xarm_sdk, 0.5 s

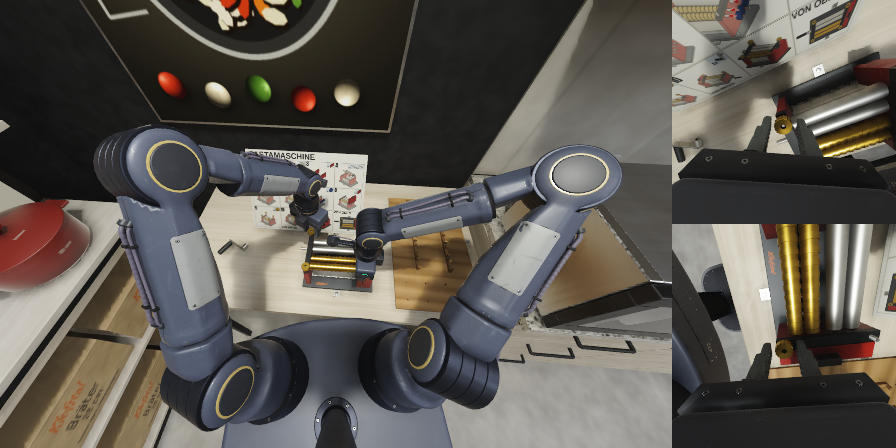R 305 -97 976, 0 0 -100, 99 -17 0, 35. L 453 51 977, 0 0 -100, -59 -81 0, 35. Base. Head -3 55. Camera 45 -5 1595, 57 -3 -82, -6 -100 0
right.set_servo_cartesian([305.2, -97.2, 975.7, -179.8, 0.1, 80.2])
right.set_gripper_position(270)
left.set_servo_cartesian([453.5, 50.9, 977.2, 179.9, 0.1, -36.2])
left.set_gripper_position(273)
base.move(0.0, 0.0, 0.0)
head.move(-3.4, 54.9)

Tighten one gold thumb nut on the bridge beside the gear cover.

right.set_servo_cartesian([305.5, -97.1, 975.7, -180.0, 0.0, 143.9])
left.set_servo_cartesian([453.9, 50.5, 976.7, 180.0, 0.2, 24.2])
base.move(0.0, -0.1, 0.0)
head.move(-3.3, 54.9)
